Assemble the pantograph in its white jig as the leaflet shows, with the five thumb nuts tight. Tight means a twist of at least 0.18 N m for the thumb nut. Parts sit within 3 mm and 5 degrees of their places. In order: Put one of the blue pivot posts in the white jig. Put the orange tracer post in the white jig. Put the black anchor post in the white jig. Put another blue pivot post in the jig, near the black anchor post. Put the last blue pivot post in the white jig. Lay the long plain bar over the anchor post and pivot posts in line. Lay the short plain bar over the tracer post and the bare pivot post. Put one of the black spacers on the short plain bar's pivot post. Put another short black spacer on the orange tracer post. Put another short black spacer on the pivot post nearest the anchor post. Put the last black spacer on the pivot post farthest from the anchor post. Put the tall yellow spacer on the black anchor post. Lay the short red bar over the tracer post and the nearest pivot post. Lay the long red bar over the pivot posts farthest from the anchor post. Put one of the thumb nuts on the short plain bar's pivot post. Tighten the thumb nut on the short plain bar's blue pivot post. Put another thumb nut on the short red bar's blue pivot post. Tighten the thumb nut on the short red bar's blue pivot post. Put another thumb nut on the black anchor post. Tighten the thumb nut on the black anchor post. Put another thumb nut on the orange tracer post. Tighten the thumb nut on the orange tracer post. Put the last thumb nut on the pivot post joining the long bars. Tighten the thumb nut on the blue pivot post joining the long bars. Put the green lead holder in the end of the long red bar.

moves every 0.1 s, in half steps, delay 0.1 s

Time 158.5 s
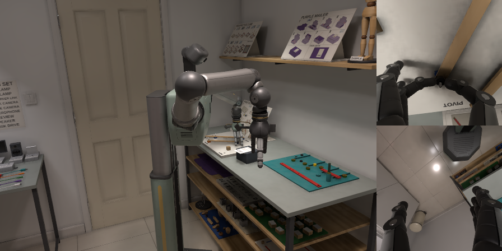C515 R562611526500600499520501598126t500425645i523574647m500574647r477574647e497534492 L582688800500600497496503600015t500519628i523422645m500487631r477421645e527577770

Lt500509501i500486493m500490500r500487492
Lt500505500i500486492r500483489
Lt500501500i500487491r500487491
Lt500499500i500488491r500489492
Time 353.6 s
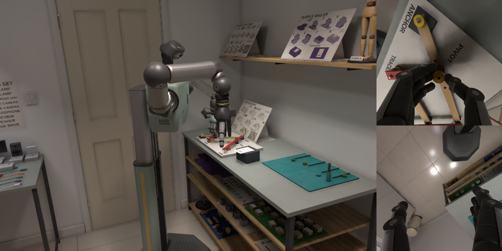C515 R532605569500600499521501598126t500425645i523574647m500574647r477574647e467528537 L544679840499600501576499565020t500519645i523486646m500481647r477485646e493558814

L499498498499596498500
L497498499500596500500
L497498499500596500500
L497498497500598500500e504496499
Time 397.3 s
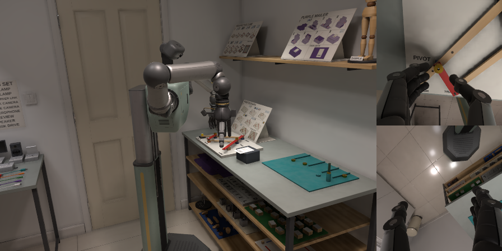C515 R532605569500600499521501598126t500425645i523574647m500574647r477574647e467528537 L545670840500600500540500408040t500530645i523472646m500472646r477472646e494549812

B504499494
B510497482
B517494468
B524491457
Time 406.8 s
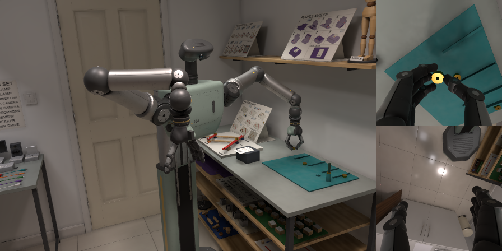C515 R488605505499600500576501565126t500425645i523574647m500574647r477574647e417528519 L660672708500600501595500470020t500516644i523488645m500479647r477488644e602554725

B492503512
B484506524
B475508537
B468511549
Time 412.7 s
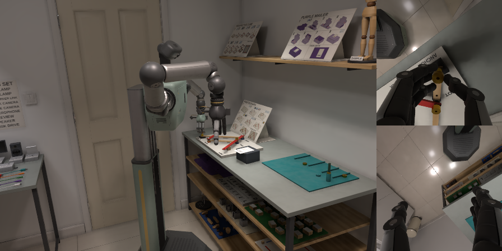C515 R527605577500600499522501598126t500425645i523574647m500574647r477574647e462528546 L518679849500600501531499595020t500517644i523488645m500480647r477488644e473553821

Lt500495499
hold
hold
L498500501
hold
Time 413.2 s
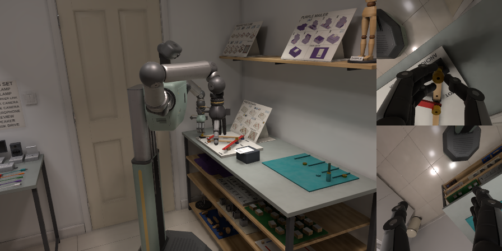C515 R527605577500600499522501598126t500425645i523574647m500574647r477574647e461528546 L518680849500600501531499595020t500518645i523488645m500480647r477488644e473553821

Lm500510497r500500501
Lt500495499i500499501r500499501
Lm500509497
Lt500496499
L497500499500506500500t500497499i500499500m500508498r500499500
L498500501500542500500t500498499
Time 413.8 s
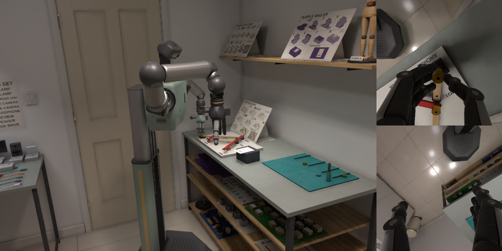C515 R527605577500600499522501598126t500425645i523574647m500574647r477574647e461528546 L518680849500600501531499595021t500518645i523487646m500480647r477487645e473553821

L498500501500580500500i500499500m500507498r500498500
L500500500500598500500e516488499
L499500498500602500500t500497499m500509498
L499500498500600500500t500495498r500501500
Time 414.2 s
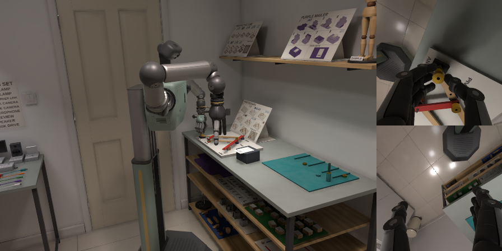C515 R527605577500600499522501598126t500425645i523574647m500574647r477574647e462528546 L518680849500600501584500554021t500518645i523486645m500480647r477486645e477550821

L499500498500602500500t500494498i500501500m500510497
L499500498499602498500t500493498r500502500e520488498
L499500498499600498500
L499500498501602497500t500494498
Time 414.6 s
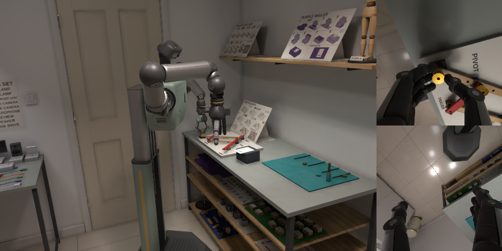C515 R527605577500600499522501598126t500425645i523574647m500574647r477574647e462528546 L518680849500600500600500491020t500518645i523487645m500480647r477487645e481548820

L497500499502602499500m500508498e518490496
L497500497500602500500
L497500497500594500500t500496499m500506499r500499500
L497500499500560500500t500499500m500502500r500499500
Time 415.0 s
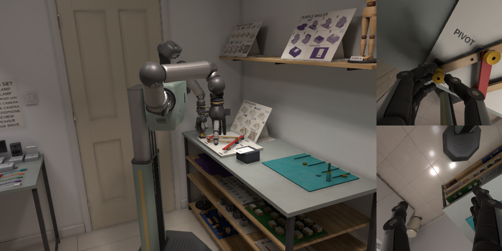C515 R527605577500600499522501598126t500425645i523574647m500574647r477574647e461528546 L519680848499600501560501420021t500518645i523487645m500480647r477487645e486544819

Lt500501500m500500499
Li500499500m500499500
L497500499499500498500t500501500i500498500r500499500
Lt500501500m500499500r500498500
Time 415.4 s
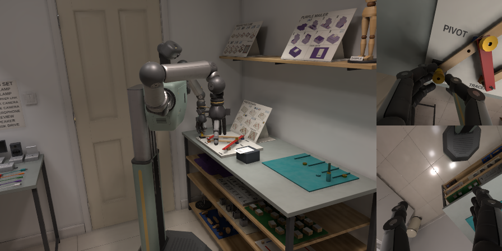C515 R527605577500600499522501598126t500425645i523574647m500574647r477574647e461528546 L518680848500600501552501415024t500520645i523487645m500479647r477487645e487544819

L499498498500500500500t500503500i500496500m500497500r500496500
Lt500507500i500492501m500494500r500492501
Lt500505500i500492501m500495500r500492501
Li500493501m500498500
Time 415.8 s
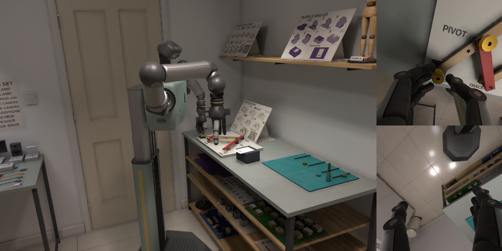C515 R527605577500600499522501598126t500425645i523574647m500574647r477574647e461528546 L519680848499600501552501415033t500524645i523480646m500474647r477480646e487544819

Lm500501500r500496501
Lm500502500
hold
Lr500499500
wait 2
L498498501500456500500
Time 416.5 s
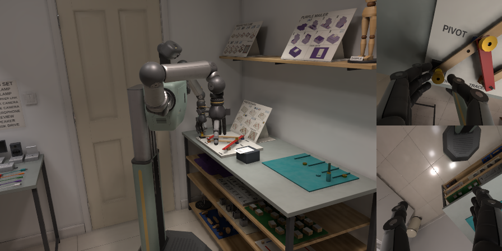C515 R527605577500600499522501598126t500425645i523574647m500574647r477574647e461528546 L519680848500600501552501415032t500525645i523477646m500475647r477476647e487544819

L498498501500410500500e477512506
L497498499500394500500
L497498499500392500500
L498498501500394500500
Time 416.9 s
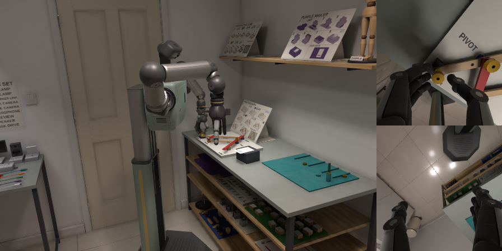C515 R527605577500600499522501598126t500425645i523574647m500574647r477574647e461528546 L519680848500600500592500461032t500525645i523477646m500475647r477476647e482546820

L500496500500392500500e476516504
L498498501500392500500
L496498501500390500500
L496498501501392502500e478518503
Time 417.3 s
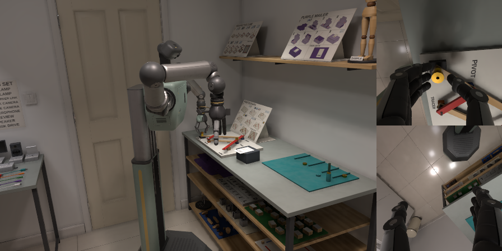C515 R527605577500600499522501598126t500425645i523574647m500574647r477574647e461528546 L519680848500600501592500540032t500525645i523477646m500475647r477476647e477550820

L498496501500392500500
L498496501500392500500
L496498499500392500500
L497500499500394500500e484522503
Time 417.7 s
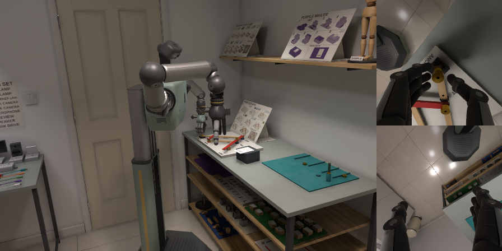C515 R527605577500600499522501598126t500425645i523574647m500574647r477574647e461528546 L518680849500600501543499590032t500525645i523477646m500475647r477476647e474552821

L497498499500394500500
L497498499500394500500
L497498499500392500500e484522501
L497496499500392500500
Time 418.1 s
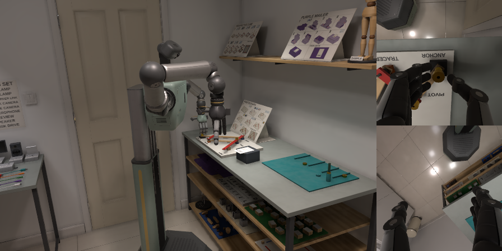C515 R527605577500600499522501598126t500425645i523574647m500574647r477574647e462528546 L518680849500600501456498590032t500525645i523477646m500475647r477476647e469558821

L497496499500392500500e479528501
L496498499500392500500
L497498499499394498500
L497498499500392500500
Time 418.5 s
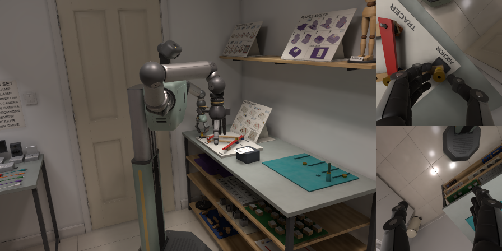C515 R527605577500600499522501598126t500425645i523574647m500574647r477574647e462528546 L518680849499600501405499530032t500525645i523477646m500475647r477476647e465563821

L499498498500392500500e489528499
L499498498500392500500
L497498499500392500500
L497498499499394498500e484528497
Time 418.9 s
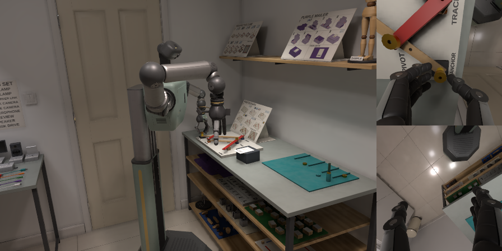C515 R527605577500600499522501598126t500425645i523574647m500574647r477574647e462528546 L518680848499600501408499460032t500525645i523477646m500475647r477476647e463567821

L499498498499392498500t500498500i500501500m500503500r500502500
L498496501500392500500t500494500i500505500m500506500r500505500
L498496501500400500500
L499498498500438500500t500494500i500505500m500506500r500505500e492518496
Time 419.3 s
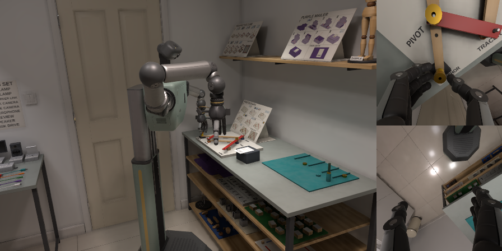C515 R527605577500600499522501598126t500425645i523574647m500574647r477574647e461528546 L518680848499600501474500404027t500523645i523479647m500479647r477479647e460573820

L499498498500476500500t500498499i500499500m500501500r500501500
Lt500495498i500501499m500502499r500501499
Lt500491496i500503499m500504498r500503499
Lt500487495i500506498m500506498r500505498
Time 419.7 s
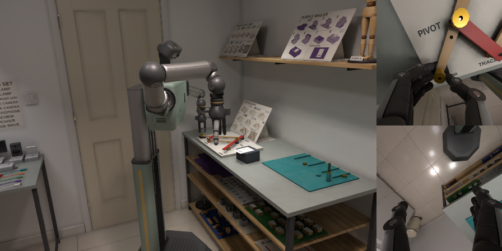C515 R527605577500600499522501598126t500425645i523574647m500574647r477574647e462528546 L518680848499600500493500400022t500521645i523481646m500482647r477481646e459575820

L498498501
Lt500488496i500504499m500507498r500504499
Lm500508498
L498498501500526500500r500502500
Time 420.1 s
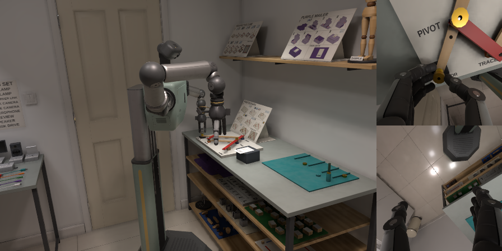C515 R527605577500600499522501598126t500425645i523574647m500574647r477574647e462528546 L518680848499600500492500400020t500518644i523486645m500481647r477486645e459575820

L498498501500570500500m500509497
L496498501500600500500
L496498501500610500500e509474503
L496498501500614500500
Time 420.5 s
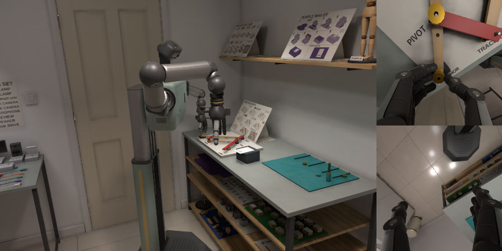C515 R527605577500600499522501598126t500425645i523574647m500574647r477574647e462528546 L518680848499600501443500418019t500518644i523487644m500481647r477488645e462570821

L499500503500614500500
L499500503500612500500t500490497e513476502
L499498503499614498500
L499498503499614498500
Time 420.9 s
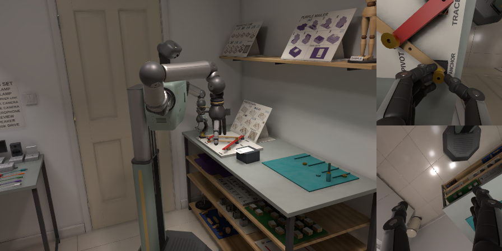C515 R527605577500600499522501598126t500425645i523574647m500574647r477574647e462528546 L518680848499600501401499488019t500518644i523487644m500481647r477488645e464564821

L499500503500612500500e517474501
L499500503500614500500t500491497m500511497
L500500500500614500500t500492497m500511497
L500500500502614499500t500493498m500510498e515478499
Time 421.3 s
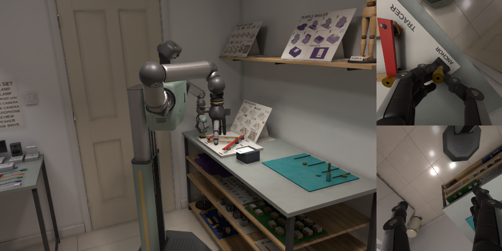C515 R527605577500600499522501598126t500425645i523574647m500574647r477574647e462528546 L518680849499600501418499557019t500517644i523487644m500480647r477488645e467560821

L500498500500612500500t500494498i500500501
L500498500500612500500m500510497r500499500
L500500500500612500500t500494498i500499501m500509498e516482499
L499500498499612498500t500495498m500508498
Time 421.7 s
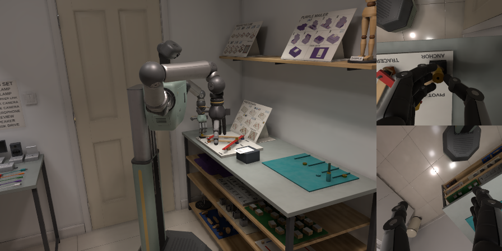C515 R527605577500600499522501598126t500425645i523574647m500574647r477574647e462528546 L518680849499600501498499600020t500517645i523487645m500480647r477487645e472554821

L501500497499612498500t500496499i500499500m500507498r500499501
L499500498502612499500t500497499r500499501
L499500496502612499500i500499500m500508498e520484498
L499500496500612500500i500499500m500507498r500499500
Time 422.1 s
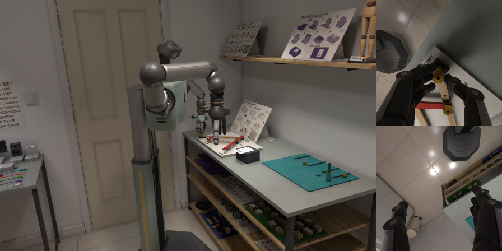C515 R527605577500600499522501598126t500425645i523574647m500574647r477574647e462528546 L518680849500600501565499576020t500518645i523486645m500480647r477486645e476551821

L499500498500612500500m500508498
L497500499500612500500e520486498
L497498497499612498500
L497500497499612498500t500494498r500501500
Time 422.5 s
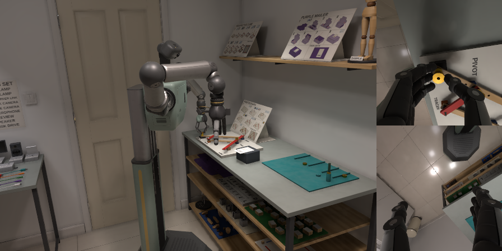C515 R527605577500600499522501598126t500425645i523574647m500574647r477574647e462528546 L519680849499600501600501492020t500518645i523485646m500481647r477485646e481547820

L495500497500612500500i500501500m500509498
L495500497500612500500e520490496
L495500497500610500500
L495498497499586498500t500497499m500504499
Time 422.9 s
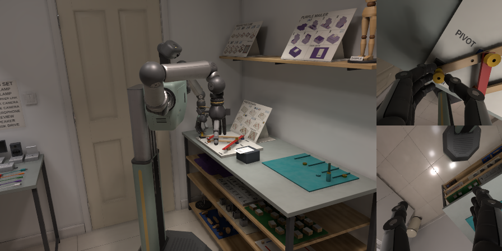C515 R527605577500600499522501598126t500425645i523574647m500574647r477574647e461528546 L519680848499600501560501420020t500518645i523486646m500481647r477486645e486544819

L496500499500542500500t500501500i500499500m500500499
L496500499500510500500m500499500r500499500
Lt500501500i500498500r500498500
Lt500501500i500498500m500499500
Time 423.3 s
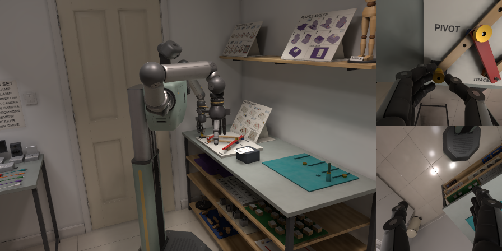C515 R527605577500600499522501598126t500425645i523574647m500574647r477574647e461528546 L518680848499600501535501406023t500520645i523485646m500480647r477486645e488543819

Lt500501500i500497500m500499500r500497500
Lt500505500i500494500m500495500r500494500
Lt500507500i500493501m500496500r500493501
Lt500505500m500498500r500494501
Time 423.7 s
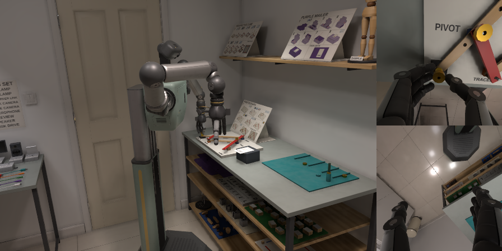C515 R527605577500600499522501598126t500425645i523574647m500574647r477574647e461528546 L518680848499600501535501406026t500521645i523483646m500478647r477483646e488543819

Li500496501r500496501
hold
hold
Lr500499500
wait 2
L500498500500454500500
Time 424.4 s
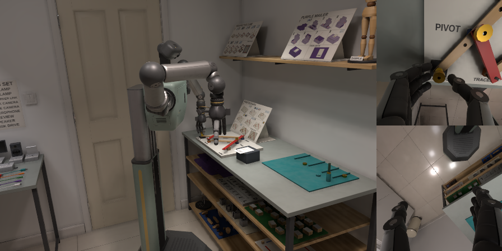C515 R527605577500600499522501598126t500425645i523574647m500574647r477574647e461528546 L518680848499600501535501406033t500526645i523477647m500476647r477476647e488543819

L500498500500408500500
L500498500500390500500e475516506
L497498499500390500500
L497498499500390500500
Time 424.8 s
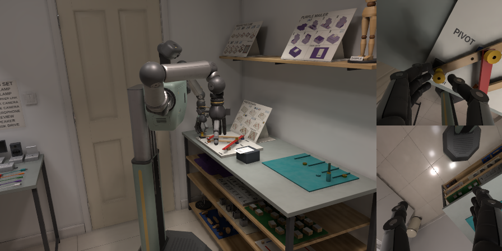C515 R527605577500600499522501598126t500425645i523574647m500574647r477574647e461528546 L518680849499600500578501438033t500526645i523477647m500476647r477476647e484545819

L498498501501390502500e474516504
L500498500500388500500
L500498500500390500500
L496498501501390502500
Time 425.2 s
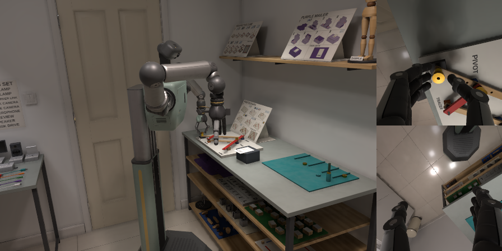C515 R527605577500600499522501598126t500425645i523574647m500574647r477574647e461528546 L518680849500600500597500526033t500526645i523477647m500476647r477476647e478549820

L498498501500390500500
L498498501500390500500e478520503
L498496501500388500500
L497498499500388500500
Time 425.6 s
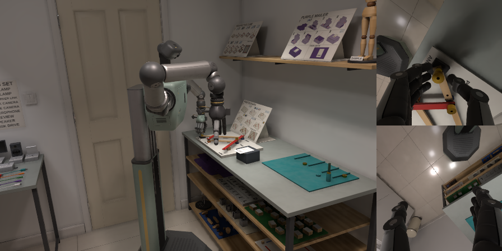C515 R527605577500600499522501598126t500425645i523574647m500574647r477574647e462528546 L518680849500600501547499588033t500526645i523477647m500476647r477476647e474553821

L497498499500388500500e480522502
L497498499500390500500
L497498499500390500500
L496498499501390502500e484524501
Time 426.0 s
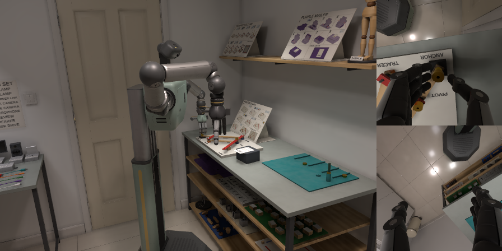C515 R527605577500600499522501598126t500425645i523574647m500574647r477574647e462528546 L518680849500600501466499594033t500526645i523477647m500476647r477476647e470557821

L497496499500388500500
L497498499500388500500
L497498499500390500500
L499498498500390500500e481528500
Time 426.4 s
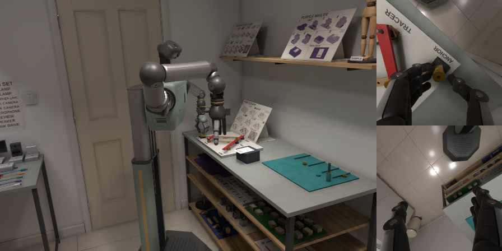C515 R527605577500600499522501598126t500425645i523574647m500574647r477574647e462528546 L518680849499600501412499547033t500526645i523477647m500476647r477476647e467561821

L497498499500388500500
L499498498499390498500
L497498499500390500500
L497498499500390500500e483530499
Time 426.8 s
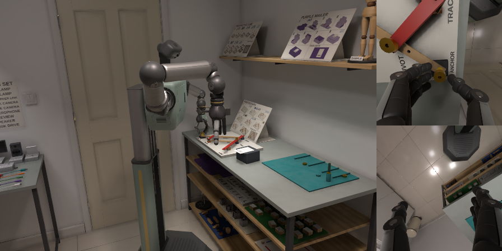C515 R527605577500600499522501598126t500425645i523574647m500574647r477574647e462528546 L518680849499600501406500467033t500526645i523477647m500476647r477476647e463566821

L499498498500388500500t500498500i500502500m500503500r500502500
L499498498500390500500t500494500i500505500m500506500r500505500
L499498498500398500500
L498498501499436498500t500494500i500505500m500506500r500505500e491522499
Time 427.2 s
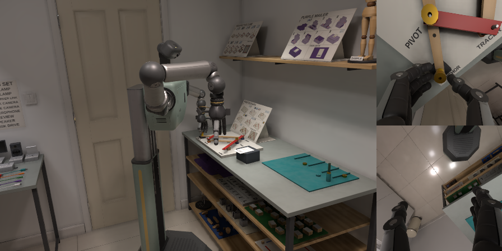C515 R527605577500600499522501598126t500425645i523574647m500574647r477574647e462528546 L518680848499600501469500405027t500523645i523479647m500479647r477479647e460573821

L497498499499476498500t500499499i500501500m500501499r500501500
Lt500495498i500501499m500502499r500501499
L500498500t500491497i500503499m500504498r500503499
L500498500500508500500t500487495i500505498m500507498r500505498
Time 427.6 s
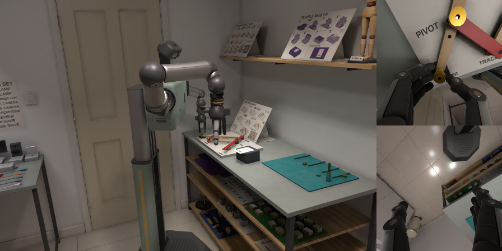C515 R527605577500600499522501598126t500425645i523574647m500574647r477574647e462528546 L518680848500600500488500401023t500522645i523482646m500482647r477482646e459575820

L498498501502546499500
L498498501502588499500t500488496i500504499m500508498r500504499
L498498501500608500500
L498498501500612500500m500509497e516472503
